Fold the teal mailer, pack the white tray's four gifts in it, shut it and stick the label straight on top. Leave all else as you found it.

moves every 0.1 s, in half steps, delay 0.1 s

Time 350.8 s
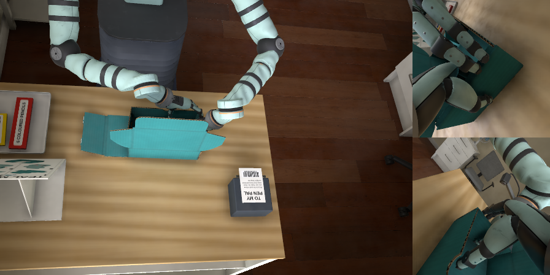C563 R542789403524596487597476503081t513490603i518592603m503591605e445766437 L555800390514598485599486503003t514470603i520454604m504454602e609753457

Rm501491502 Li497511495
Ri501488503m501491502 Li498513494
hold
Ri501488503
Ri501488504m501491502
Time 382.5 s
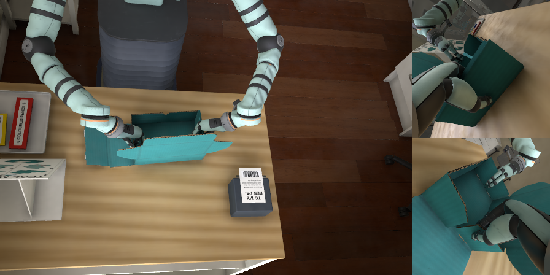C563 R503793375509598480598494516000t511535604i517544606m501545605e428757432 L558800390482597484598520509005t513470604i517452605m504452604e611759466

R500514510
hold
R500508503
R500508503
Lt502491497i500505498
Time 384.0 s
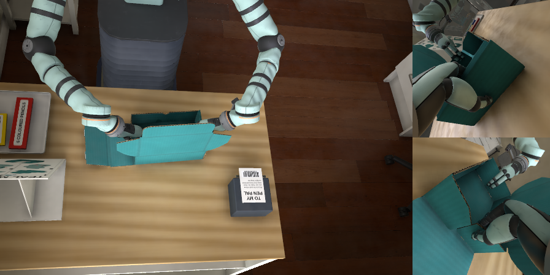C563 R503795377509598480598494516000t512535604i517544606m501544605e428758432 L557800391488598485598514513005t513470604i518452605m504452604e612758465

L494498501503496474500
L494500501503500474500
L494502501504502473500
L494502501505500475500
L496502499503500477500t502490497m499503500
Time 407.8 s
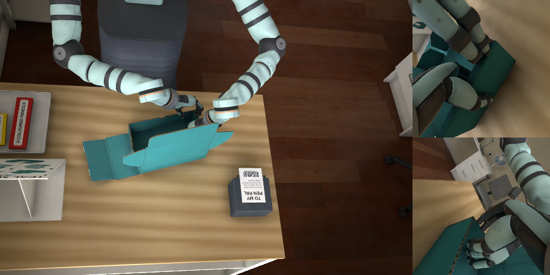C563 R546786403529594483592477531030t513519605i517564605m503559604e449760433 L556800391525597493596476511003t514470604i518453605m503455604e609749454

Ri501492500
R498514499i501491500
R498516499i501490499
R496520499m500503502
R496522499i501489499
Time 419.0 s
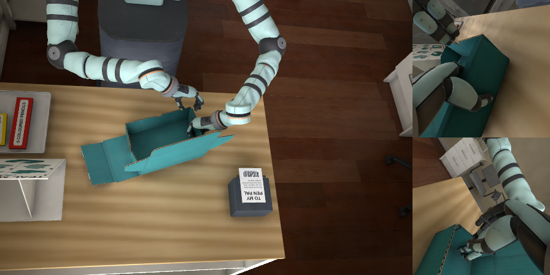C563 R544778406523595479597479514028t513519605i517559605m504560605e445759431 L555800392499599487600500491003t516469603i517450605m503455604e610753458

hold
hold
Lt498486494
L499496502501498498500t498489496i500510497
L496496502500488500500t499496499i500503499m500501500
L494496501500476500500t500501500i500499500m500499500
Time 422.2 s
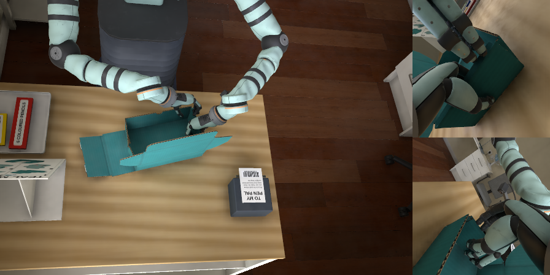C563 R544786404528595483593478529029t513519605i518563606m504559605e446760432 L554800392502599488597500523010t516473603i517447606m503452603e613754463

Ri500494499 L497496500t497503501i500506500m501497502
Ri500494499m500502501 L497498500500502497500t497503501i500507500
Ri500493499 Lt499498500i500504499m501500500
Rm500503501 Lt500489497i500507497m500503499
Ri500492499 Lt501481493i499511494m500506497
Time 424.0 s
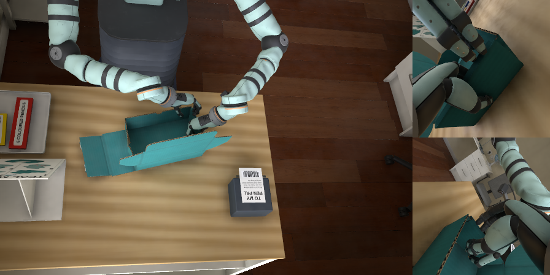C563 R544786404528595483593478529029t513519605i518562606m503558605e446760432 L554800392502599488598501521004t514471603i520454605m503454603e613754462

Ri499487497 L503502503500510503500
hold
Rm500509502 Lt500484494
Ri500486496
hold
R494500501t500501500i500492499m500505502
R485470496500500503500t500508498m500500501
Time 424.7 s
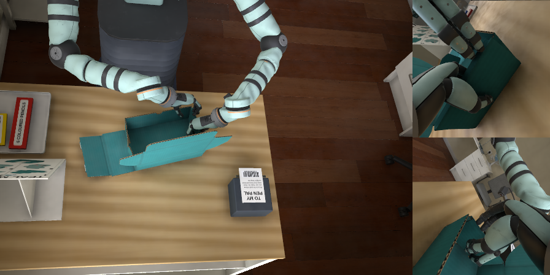C563 R544786404528595483593478529029t513519605i518562605m503558605e446760432 L554800392498599487599504515003t515470603i520453605m503454603e612754462

R469442487502500504500t501518495i499487497m500495499
R442452476502498507500t501519494i499490497m500491497
R420476465504498511500t500495501i500504501m500499500
R410488462504500514500m500503501e452478492
R408492461504500514500 Li497514494m501504498
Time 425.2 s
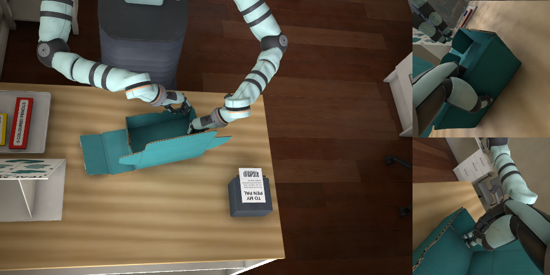C563 R532777399523596485594482529006t514534601i517551603m503554604e438753428 L554800392498599487599503514004t515470603i520453605m503454603e613754462

R408492461506498515500
R408492461506498515500
R409492459504500514500
R415498461504500514500
R439520473504498511500
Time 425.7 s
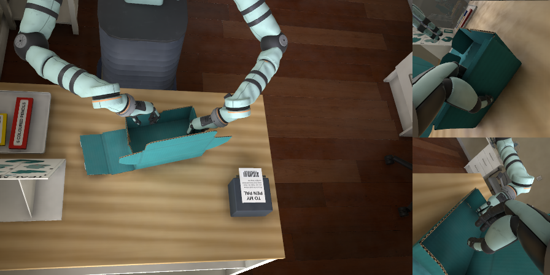C563 R507776388510599489595493529023t513522604i518557605m503558605e425746427 L554800392498599487599503514003t515470603i519453605m504454603e613754462

R466538488
R485526496500500503500
R496506502
hold
R499498502
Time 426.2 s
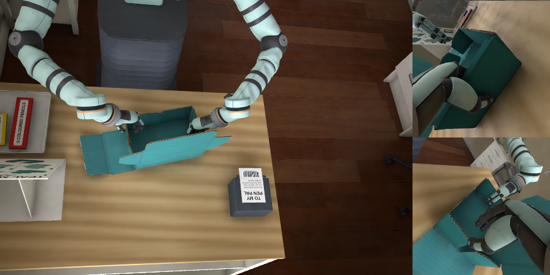C563 R498782384505599491595498530023t513522604i518557605m503558605e422747427 L554800392499599487599503514003t515470603i519453605m504454603e613754462

hold
R501506506500502500500
R501518508500504497500
R499528507
R499532502
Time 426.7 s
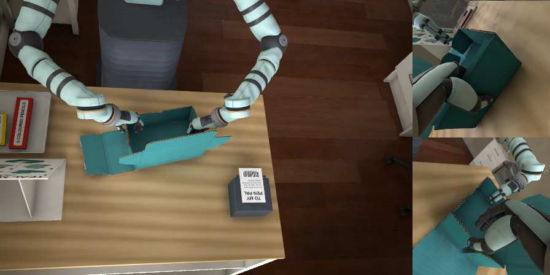C563 R498786384506599491596497528023t513522604i518557605m503558605e421749429 L554800392499599487599503514003t515470603i519453605m504454603e613754462

R499530502
R500522503
R499510502
R499502502
hold
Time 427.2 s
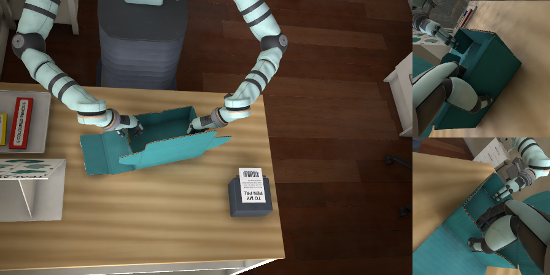C563 R498792384506599491596497528023t513522604i518557605m503558605e422752430 L554800392499599487599503514003t515470603i519453605m504454603e613754462

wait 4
R500496503
hold
hold
R499498502t500502500i500498500m500497500
R499500502t500504500i500495500m500495500
hold
Rt500503500i500495500m500495500 Lt499484494m500505497
Rt500503500i500495500m500495500
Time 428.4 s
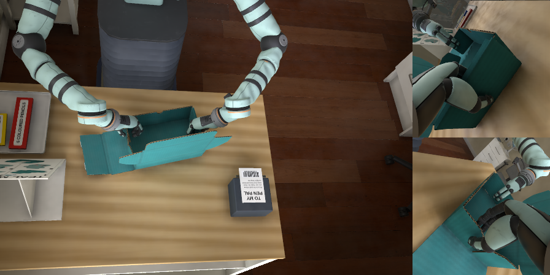C563 R498792384506599491596497528016t513525604i518554605m503554605e422752430 L554800392499599487599503514003t515470603i519453605m504454603e613754462

Ri500495500m500495500
Rt500503500i500495500m500495500
Rt499503500i500495500m500495500
Rt499503500i500495500m500495500
Rt500504501i500495500m500496500
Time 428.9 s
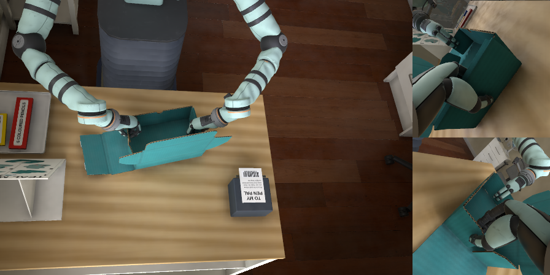C563 R498792384506599491596497528005t513528604i518547606m503546605e422752430 L554800392499599488599503514003t515471603i519454605m505455603e613754462

Rm500497500
Rt500501499m500499499
Rt501512495i499491496m501496497
Rt503522489i498485492m501493495
Rt504528486i498482490m501491495
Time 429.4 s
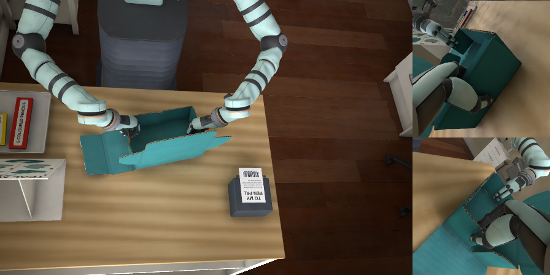C563 R498792384506599491596497528000t513530604i518542606m503542605e422752430 L554800392499599488599503514003t515471603i519454605m505455603e612754462

hold
R500498500t503526487
R501500498500500503500
R503502497499500504500
R503506497499500504500
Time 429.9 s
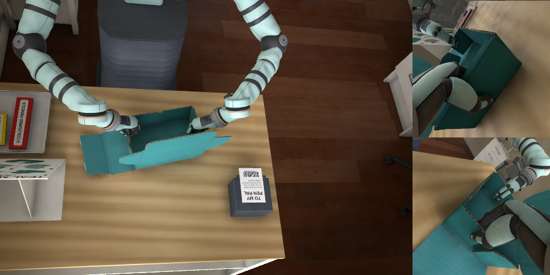C563 R498792384505599491596497528000t514532604i518542605m507542604e423752430 L554800392499599487599503514004t514471604i519454605m505455603e613754462

R504508495499500504500
R503510497
R501510498499500502500
R501510498497500503500
hold
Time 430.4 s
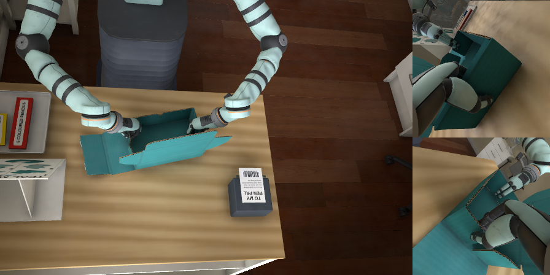C563 R499794383503599490596500528000t513532604i518542605m507542604e425752429 L554800392499599487599503514004t514471604i519454605m505455603e612754462

hold
Rt503525488i498484492m497491495
R500502500t501513496i499492497m498495498
R500498500t500499500i501500500m501500500
Ri500501500m501501500
R500498500t500499500i500502500m501502500
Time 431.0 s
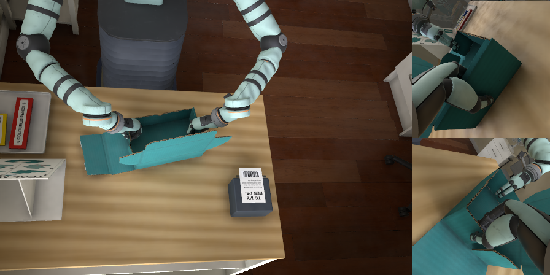C563 R499794383502599489596501528000t514531604i519542605m506542605e426751429 L554800392499599487599503514003t514471604i519454605m505455603e612754462

R500496503t500499500i500502500m501502500
R500494503t500497500i500505500m501505500
R499494502t499491500i501513500m499510500
Rt499491500m498511500
Rt499495500i500509500m498508500
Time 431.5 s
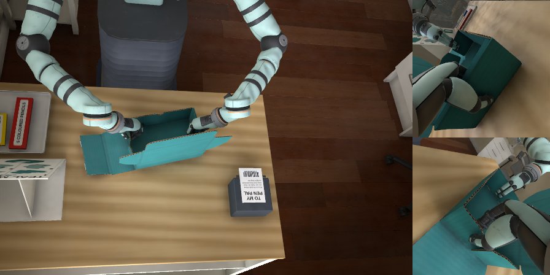C563 R499793383502599489596502528010t513526604i519548605m508549605e426751429 L554800392499599488599503514003t514471604i519454605m505455603e613754462

Ri499504500m497505500
hold
Ri499501500
R498498499498500499500
R498498490495500496500
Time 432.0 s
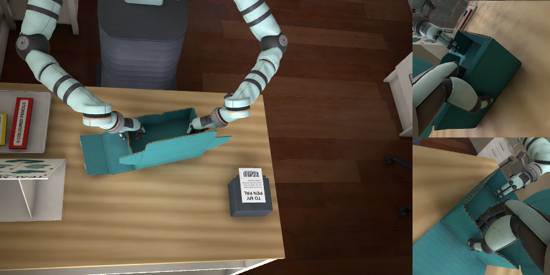C563 R499793383502599489596502528024t512521604i518557605m504558605e426751429 L554800392499599488599503514003t514471604i519454605m505455603e613754462

R500496482495500493500
R504496470492500491500
R510494459490502490500
R512496458492502491500
R510496466494500495500
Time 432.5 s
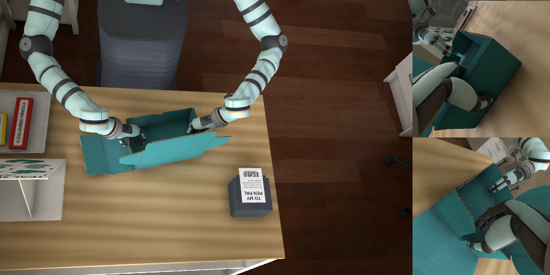C563 R501793375508598484596496528024t512521604i518558605m504558605e429752428 L554800392499599488599503514003t514471604i519454605m505455603e613754462

R503496484
R500496497
hold
hold
Rt500505500i500496500m500496500
hold
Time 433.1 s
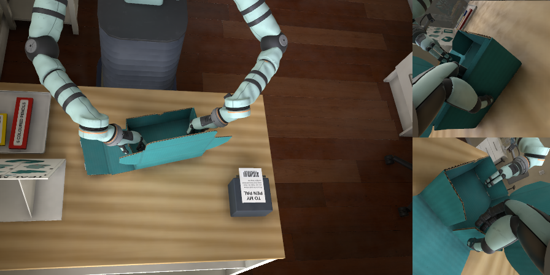C563 R502793370511598481596495528024t512521604i518558605m504558605e432751427 L554800392499599488599503514003t514471603i519454605m505455603e613754462

Rt500505500i500496500m500496500
Rt500504500i500495500m500496500
Rt500504500m500496500
Rt500504500i500495500m500496500
Rt500504500i500495500m499496500
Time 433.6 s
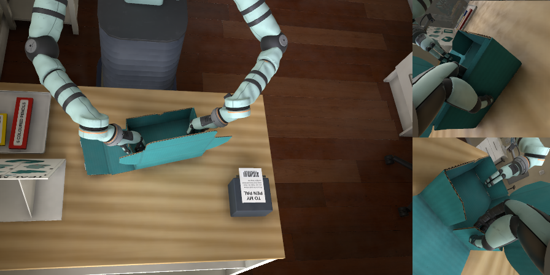C563 R502793370511598481596495528011t513528604i518551605m504551605e432751427 L554800392499599488599503514003t514471604i519454605m505455603e613754462

Rt500504500i500495500m499496500
Rt500505500i500495500m500496500
Rt500505500i500495500m500495500
Rt500500499i500497500m500495500
Rt501509497i499494497m500498499
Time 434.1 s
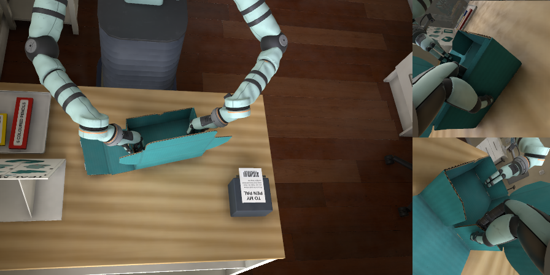C563 R502793370511598481596495528001t513532605i518545606m503546605e432751427 L554800392499599488599503514003t514471603i519454605m505455603e613754462

Rt502520491i498487494m501496497
Rt504530485i498483491m501493495
Rt504530484i500484491 Lt501484494i497514493
Rt505531484i500482490m500492496
Rt505529485 Li499513494
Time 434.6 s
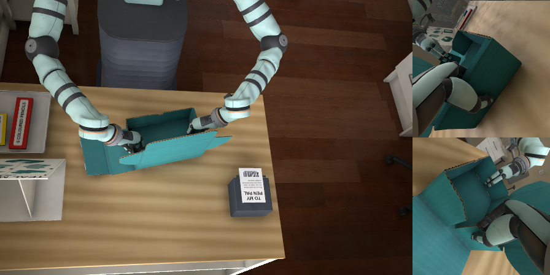C563 R502793370511598481596495528000t512534604i517543605m504544605e432751427 L554800392499599488599503514003t514471603i518454605m505455603e613754462

Li501511496
R500498503
R501502506 Lt501484494i499513494
R499504507
R498506509
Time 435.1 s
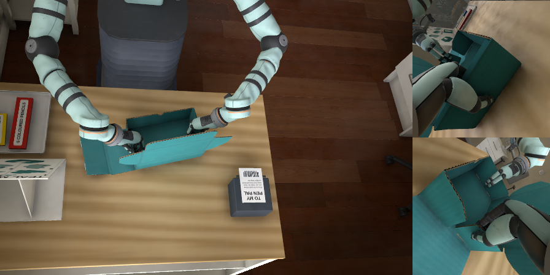C563 R502793371511598481596495528000t512534604i517543605m503544605e432751427 L554800392499599488599503514003t514471603i517454605m505455603e613754462

R498510509
R498512509
R499512507
R501512506
hold
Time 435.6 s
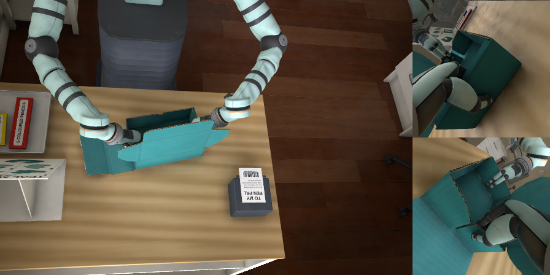C563 R502795372511598481596495528000t513534604i517543605m503544604e432752428 L554800392499599487599503514003t514471603i518454605m505455603e612754462

R499510502
hold
R497510503
hold
hold
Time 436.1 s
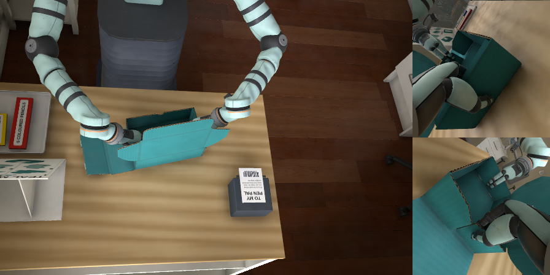C563 R503795372511598481596495528000t512534604i517543605m503544604e432753428 L554800392499599487599503514003t514471603i518454605m505455603e612754462

L500500503t500485494i499512495
L503498503500498500500t500486495i499510495m499503498
Lt500487496i499510496
Lt500488496i500510496
Lt500490496i500510496
Lt500490497
Lt500491497
hold
L502500501500498497500i499510496
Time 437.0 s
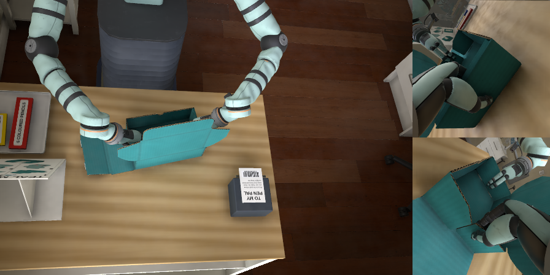C563 R503795372511598481596495528000t512534604i517543605m503544604e432753428 L554800392499599487599503515004t513470604i517453605m503454603e613754463

L499500502502494488500
L497502500503494477500
L496504499504496473500t500491497i500509497m501504499
L497504500506498474500
L497506500505500475500
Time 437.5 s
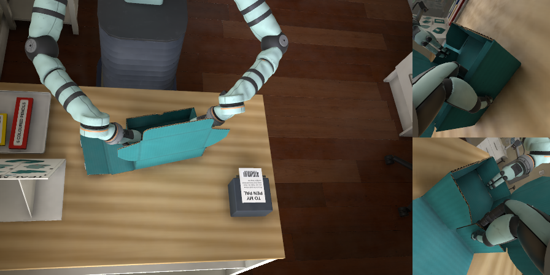C563 R503795372511598481596495528000t512534604i517543605m503544604e432753428 L554800392513599490598489519004t513471604i516453605m503454602e612751459

L498508499503500477500
L500508500504500483500
L502508501503500487500t500488496i500506497m500501499
hold
hold
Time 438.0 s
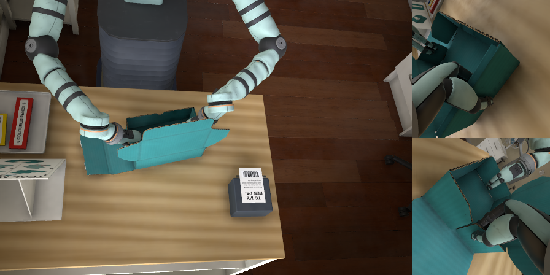C563 R502795372511597481596495528000t512534604i517543605m503544604e432753428 L554801392530595493594472518005t513472604i516454605m504454603e609748453

hold
Rt504528485i498480489m501493497 Lt500486495i500509497m500504499
Lt501480492i500513495m500506498
Lt501479492i500514495
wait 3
R499504502t503522490i498484493m501495498
R500500500500500500500t501508497i499495498m500498499
R502500501t500499500i500500499m500501500
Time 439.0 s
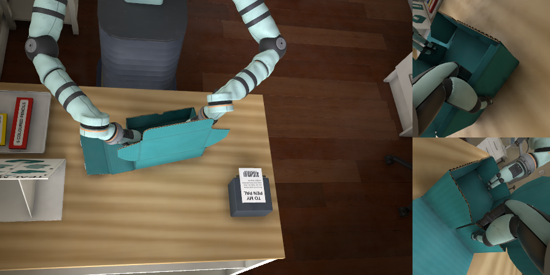C563 R502795372511598481596495528000t513534604i518544606m503544604e432752428 L554801392530595493594472518004t513471604i516454605m504454603e609748453

R500498503t499499500i500501500
R499496502t500499500i500502500m500502500
R500494500t500498500i500502500m500502500
Rt500495500i500507500m500506500
Rt500489500i500512500m500511501
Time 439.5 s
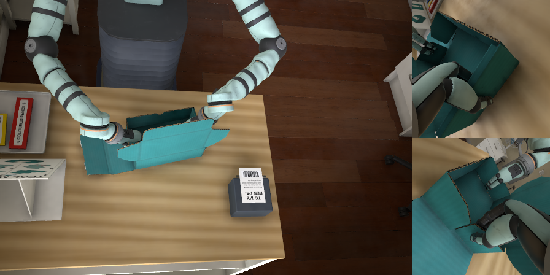C563 R503794372511597481596495528004t512530605i518547606m503547605e431752428 L554801392530595493594472518004t513471604i516454605m504454603e609748453

Rt500489500i500512500m500511501
hold
Rm501504500
hold
hold
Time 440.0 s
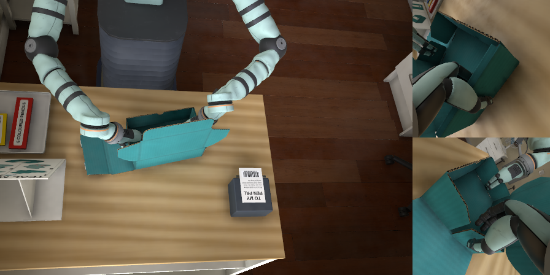C563 R503794372511597481596495528028t512519604i518560606m503559605e431752428 L554801392530595493594472518004t513471604i516454605m504454603e609748453

R500500500
hold
hold
hold
R495498509489500491500
R489498517477498481500
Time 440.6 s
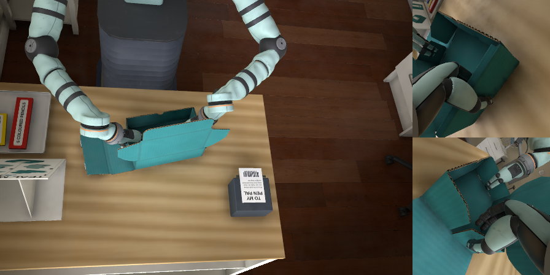C563 R503794372512597479596494528028t512519605i518560606m504560605e432752428 L554801392530595493594472518004t513471604i516454605m504454603e609748453

R488498518475498477500
R490500518475498477500
R492506516475500477500
R493510515476504475500
R497512513476506475500
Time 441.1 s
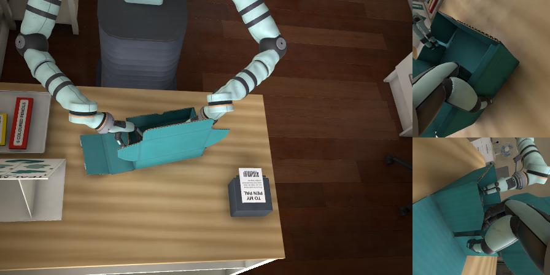C563 R501795376532585457593481532028t512519605i518560606m504560605e421764440 L554801392530595493594472518004t513471604i516454605m504454603e609748453

R498514512478506477500
R499514504486504486500
R501512498
R504510495
R505508497
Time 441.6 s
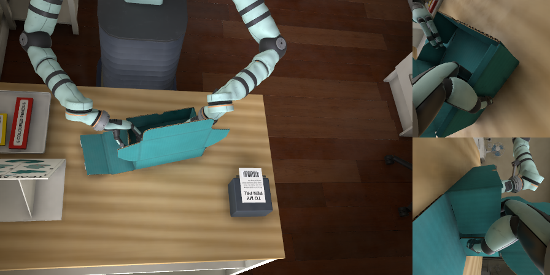C563 R501798377541573446591472531028t512519605i518560606m504560605e420773450 L554801392530595493594472518004t513471604i516454605m504454603e609748453

R505506494
R505506491 Lt500479491m500506497
R503504490
R502504491
R502506494
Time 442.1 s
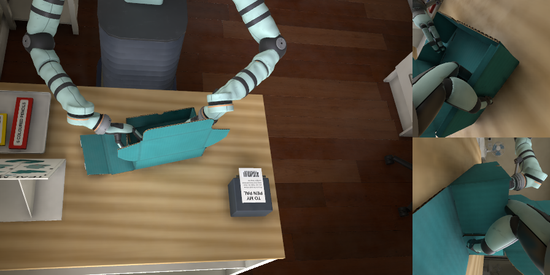C563 R502800375541574446591472531028t512519605i518560606m504560605e422773449 L554801392530595493594472518004t513471604i516454605m504454603e609748453

R501508496
hold
hold
hold
R501506498t501506500i500494500m500495500
hold
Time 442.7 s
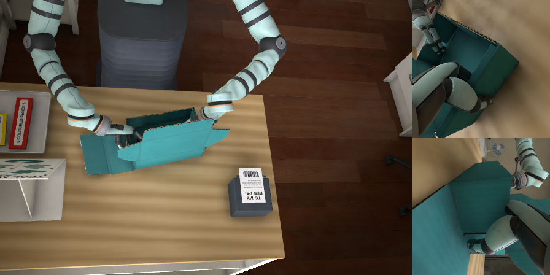C563 R502800374541574446591472531028t512519605i518559606m504559605e423773448 L554801392530595493594472518004t513471604i516454605m504454603e609748453

Ri500493500m500495500
Rt500504500i500493500m500495500
Rt500504500i500493500m500495500
Rt500504500i500493500m500495500
Rt500505500i500493500m500495500
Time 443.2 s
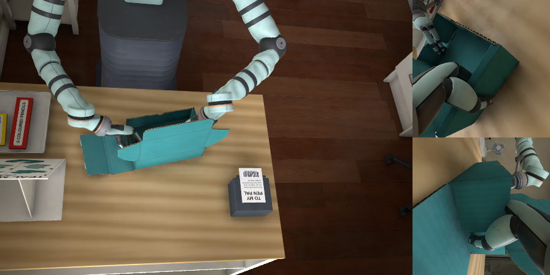C563 R502800374541574447591472531011t513526605i518548606m504551605e423773448 L554801392530595493594472518004t513471604i516454605m504454603e609748453

Rt500505500i500494499m500495500
Rt500505500m500494500
Rm500494500
Rt501511496i499492497m500497498
R501506498t502521490i498485493m500495495
R501508498t503529485i497481490m500492494
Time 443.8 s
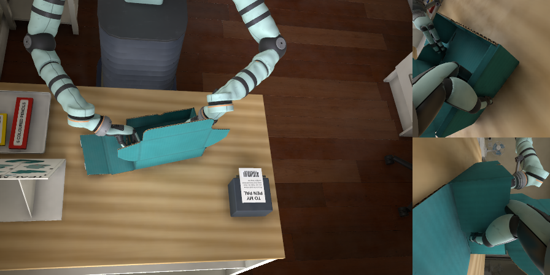C563 R502800374540574447591472531000t513531605i518542605m503545606e424773448 L554801392530595493594472518004t513471604i516454605m504454603e609748453

Rt503527486
Ri497480490
hold
hold
hold
